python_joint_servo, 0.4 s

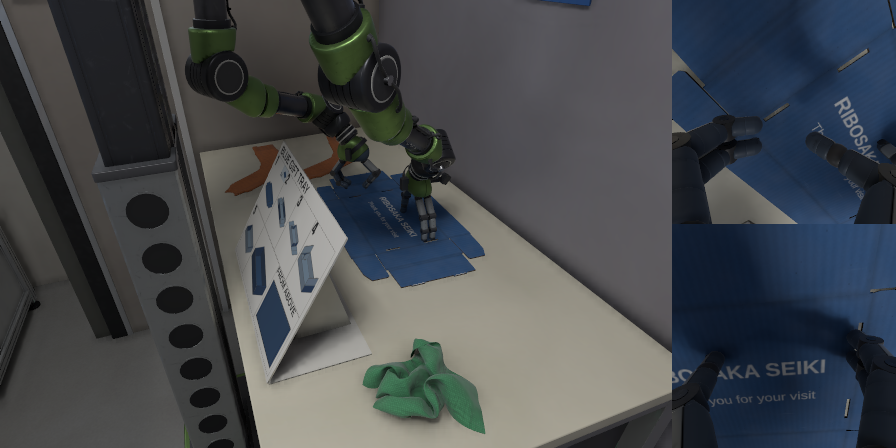R joints -32 24 34 50 -45 89, 466 87 16, 0 0 -100, 0 -100 0, 126, tips 0 -72 145, 12 71 146, -12 72 145. L joints 27 -13 83 48 -60 91, 374 283 38, 5 -5 -100, 76 -65 7, 39, tips 0 29 129, 12 -28 130, -12 -28 131. Torso joints 843. Base. Camera -3 -782 625, 24 81 -53, 95 -30 -4
right.servo_j([-0.553, 0.412, 0.587, 0.866, -0.793, 1.557])
right.gripper.move(0.126)
right.move_thumb(0.000, -0.072, 0.145)
right.move_index(0.012, 0.071, 0.146)
right.move_middle(-0.012, 0.072, 0.145)
left.servo_j([0.480, -0.235, 1.447, 0.839, -1.054, 1.580])
left.gripper.move(0.039)
left.move_thumb(0.000, 0.029, 0.129)
left.move_index(0.012, -0.028, 0.130)
left.move_middle(-0.012, -0.028, 0.131)
torso.move(0.843)
base.move(0.000, 0.000, 0.000)

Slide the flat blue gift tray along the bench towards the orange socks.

right.servo_j([-0.549, 0.418, 0.552, 0.892, -0.783, 1.523])
right.gripper.move(0.124)
right.move_thumb(0.000, -0.071, 0.145)
right.move_index(0.012, 0.070, 0.147)
right.move_middle(-0.012, 0.069, 0.147)
left.servo_j([0.655, -0.125, 1.331, 0.822, -1.438, 1.215])
left.move_thumb(0.000, 0.028, 0.129)
left.move_index(0.012, -0.027, 0.130)
left.move_middle(-0.012, -0.027, 0.130)
